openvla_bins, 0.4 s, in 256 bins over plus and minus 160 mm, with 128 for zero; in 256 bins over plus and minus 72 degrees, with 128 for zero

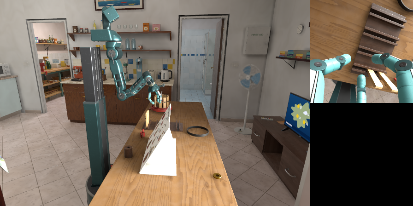R 18 -13 1638, 25 95 20, -31 28 -91, 48, tips 0 -32 153, 28 16 152, -28 16 152. Base. Camera 635, 0 -96 -28

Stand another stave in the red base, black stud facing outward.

95 145 80 160 181 166 83 128 128 128 128 128 128 128 128 128 128 128 128
